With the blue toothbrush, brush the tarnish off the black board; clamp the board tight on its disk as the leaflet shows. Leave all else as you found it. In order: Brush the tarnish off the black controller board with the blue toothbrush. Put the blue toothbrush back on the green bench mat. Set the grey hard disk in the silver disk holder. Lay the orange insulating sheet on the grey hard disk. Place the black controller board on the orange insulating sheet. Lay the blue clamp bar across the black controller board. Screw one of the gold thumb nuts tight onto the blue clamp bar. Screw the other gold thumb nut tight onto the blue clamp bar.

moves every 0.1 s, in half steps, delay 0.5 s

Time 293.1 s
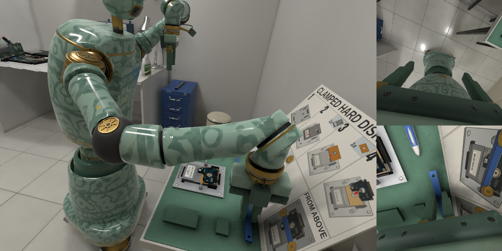C527 R542595324500600499598500478013e471551331 L486543470501600499496499400110e490490542

R494462506
R479458530
R462466554
R451482568
R447494575
R445498579
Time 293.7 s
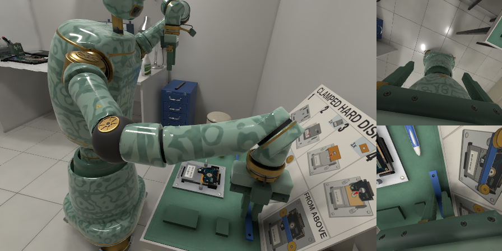C527 R542592324500600499598500478013e471550331 L486543470501600499496499400110e490490542

R445500579
R448500573
R454500563
R468498544
R480500528
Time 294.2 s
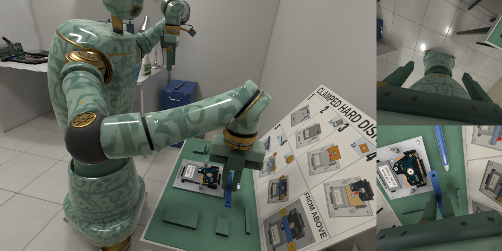C527 R531586340501600498598499478013e463547326 L486543470501600499496499400110e490490542

R491500515
hold
R499498502
hold
hold
